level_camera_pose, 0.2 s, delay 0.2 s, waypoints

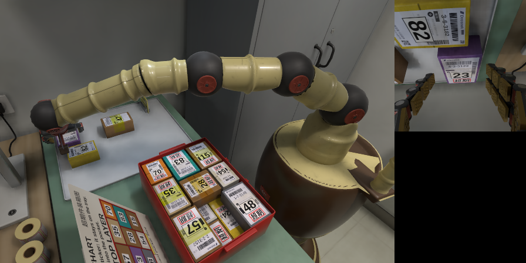R -461 581 647, -34 74 59, -87 0 -50, 88. Base. Camera 672, 3 65 76, 100 -5 0
R385645412466574559413500450088 B500500500

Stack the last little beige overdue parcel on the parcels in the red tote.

R381653419466573559414500450071
